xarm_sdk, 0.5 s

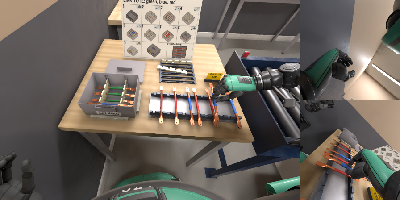R 379 -337 63, 11 35 -93, 32 87 37, 0, tips 15 35 125, 16 55 126, 7 44 65, -10 41 58, -21 38 54. L 205 244 193, 65 -45 61, -16 -87 -46, 21, tips 15 -29 124, 21 -64 126, 4 -65 125, -12 -65 122, -28 -67 110. Base. Head -10 49. Camera 114 -13 481, 58 -11 -81, -17 -99 1
right.set_servo_cartesian([378.9, -336.9, 63.4, 158.2, -0.7, 160.2])
right.set_gripper_position(0)
right.move_thumb(15.1, 35.5, 124.5)
right.move_index(16.1, 55.4, 125.7)
right.move_middle(6.5, 44.3, 65.2)
right.move_ring(-9.6, 40.9, 58.2)
right.move_little(-20.6, 38.0, 54.0)
left.set_servo_cartesian([204.8, 244.4, 192.9, -37.0, -39.7, -165.0])
left.set_gripper_position(184)
left.move_thumb(15.1, -28.9, 124.3)
left.move_index(21.0, -64.5, 125.6)
left.move_middle(4.1, -65.0, 125.4)
left.move_ring(-12.4, -65.3, 121.7)
left.move_little(-27.8, -67.4, 109.6)
base.move(0.0, 0.0, 0.0)
head.move(-9.6, 48.7)

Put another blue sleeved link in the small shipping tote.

right.set_servo_cartesian([416.7, -243.8, 88.1, 158.8, -1.0, 140.5])
right.move_thumb(16.1, 43.9, 121.4)
right.move_index(17.3, 46.6, 122.7)
right.move_middle(6.5, 44.1, 64.6)
right.move_ring(-9.8, 41.1, 57.7)
right.move_little(-20.0, 37.9, 54.3)
left.set_servo_cartesian([205.0, 244.8, 192.7, -37.0, -39.7, -164.9])
left.move_thumb(15.2, -29.0, 124.4)
left.move_little(-27.8, -67.3, 109.6)
base.move(0.0, 0.1, 0.0)
